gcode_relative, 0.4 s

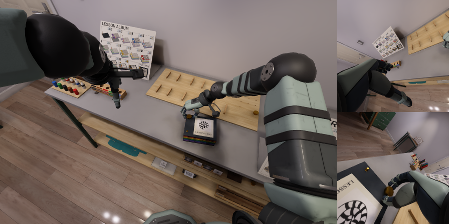R 548 -213 872, -1 1 -100, 37 93 1, 27, tips 13 19 105, 20 60 106, 5 59 105, -8 34 52. L 475 61 1152, 0 0 -100, -100 0 0, 81, tips 13 10 103, 18 -89 104, 3 -89 105, -11 -90 102. Base. Camera 130 -17 1457, 62 -13 -77, -21 -98 0

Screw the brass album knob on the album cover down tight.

T1 G91 G1 X1.0 Y0.3 Z-0.7 A0.0 B0.0 C0.0 S27.2
